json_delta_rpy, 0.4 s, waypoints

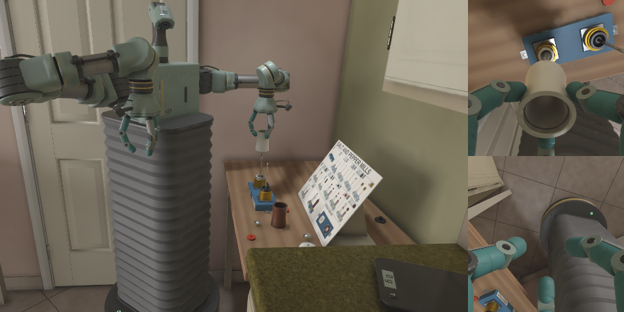R 299 -329 325, 0 0 -100, -95 31 0, 43, tips 0 -30 147, 26 14 146, -26 15 146. L 356 238 261, 0 0 -100, 81 -58 0, 44, tips 0 30 146, 25 -15 146, -28 -16 146. Base. Camera 975 -903 605, -52 79 -33, 82 56 4

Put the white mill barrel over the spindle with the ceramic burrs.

{"right": {"position": {"x": 0.1, "y": 0.0, "z": 0.0}, "thumb": {"thumb_x": 0.0, "thumb_y": 0.4, "thumb_z": -0.4}, "index": {"index_x": 0.8, "index_y": 0.3, "index_z": -0.3}, "middle": {"middle_x": -0.6, "middle_y": -0.1, "middle_z": -0.3}}, "left": {"position": {"x": 1.4, "y": -0.4, "z": -13.7}, "grip": 0.21, "thumb": {"thumb_x": 0.0, "thumb_y": -15.4, "thumb_z": -5.8}, "index": {"index_x": -20.1, "index_y": 11.1, "index_z": -9.3}, "middle": {"middle_x": 20.0, "middle_y": 13.0, "middle_z": -9.0}}, "base": {"forward": 0.0, "left": 0.1, "turn_left": 0.0}}
